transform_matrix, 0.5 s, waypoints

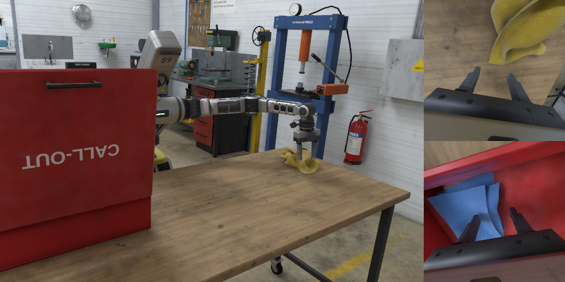R 374 -341 40, 0 0 -100, 100 1 0, 66. L 507 554 88, 11 6 -99, 27 96 9, 60. Base. Camera 1470 -650 573, -78 55 -28, 56 83 5
right matrix: -0.013 1.000 -0.002 0.374 1.000 0.013 -0.001 -0.341 -0.001 -0.002 -1.000 0.040; gripper: 0.066
left matrix: -0.955 0.274 0.111 0.507 0.282 0.957 0.065 0.554 -0.088 0.093 -0.992 0.088; gripper: 0.060
base: 0.000 0.000 0.000

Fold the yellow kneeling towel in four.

right matrix: -0.014 1.000 0.006 0.377 1.000 0.014 -0.001 -0.341 -0.001 0.006 -1.000 0.058; gripper: 0.061
left matrix: -0.982 0.191 0.013 0.502 0.191 0.980 0.055 0.567 -0.003 0.057 -0.998 0.046; gripper: 0.061
